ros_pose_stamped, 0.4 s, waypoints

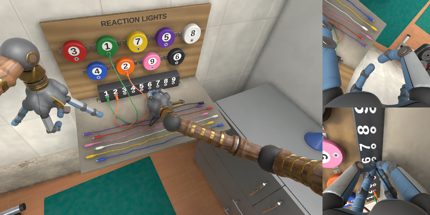R 876 -52 46, 95 0 -32, -23 71 -67, 2, tips 0 -11 180, 11 0 180, 0 11 180, -10 1 181. L 677 366 234, 0 0 -100, -98 18 0, 19, tips 0 19 162, 142 0 161, 0 -20 163, -144 0 160. Base. Camera 169 184 821, 60 -24 -77, -33 -94 4
right_pose: {position: {x: 0.8756, y: -0.0519, z: 0.0463}, orientation: {x: -0.310, y: 0.752, z: -0.224, w: 0.537}}
right_gripper: {position: 0.0017}
right_thumb: {thumb_x: 0.0000, thumb_y: -0.0106, thumb_z: 0.1798}
right_index: {index_x: 0.0107, index_y: 0.0003, index_z: 0.1804}
right_middle: {middle_x: 0.0000, middle_y: 0.0107, middle_z: 0.1802}
right_ring: {ring_x: -0.0105, ring_y: 0.0009, ring_z: 0.1807}
left_pose: {position: {x: 0.6775, y: 0.3657, z: 0.2342}, orientation: {x: -0.640, y: 0.768, z: -0.001, w: 0.002}}
left_gripper: {position: 0.0192}
left_thumb: {thumb_x: 0.0000, thumb_y: 0.0192, thumb_z: 0.1624}
left_index: {index_x: 0.1422, index_y: 0.0000, index_z: 0.1610}
left_middle: {middle_x: -0.0001, middle_y: -0.0196, middle_z: 0.1629}
left_ring: {ring_x: -0.1437, ring_y: 0.0002, ring_z: 0.1597}
base: {forward: 0.0000, left: 0.0000, turn_left: 0.000}

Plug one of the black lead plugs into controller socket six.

right_pose: {position: {x: 0.8782, y: -0.0521, z: 0.0479}, orientation: {x: -0.311, y: 0.752, z: -0.224, w: 0.537}}
right_gripper: {position: 0.0000}
right_thumb: {thumb_x: 0.0000, thumb_y: -0.0021, thumb_z: 0.1751}
right_index: {index_x: -0.0013, index_y: 0.0001, index_z: 0.1741}
right_middle: {middle_x: 0.0001, middle_y: -0.0007, middle_z: 0.1741}
right_ring: {ring_x: 0.0017, ring_y: -0.0002, ring_z: 0.1743}
left_gripper: {position: 0.0190}
left_thumb: {thumb_x: 0.0000, thumb_y: 0.0185, thumb_z: 0.1624}
left_index: {index_x: 0.1455, index_y: 0.0000, index_z: 0.1578}
left_middle: {middle_x: -0.0001, middle_y: -0.0196, middle_z: 0.1625}
left_ring: {ring_x: -0.1464, ring_y: 0.0002, ring_z: 0.1570}
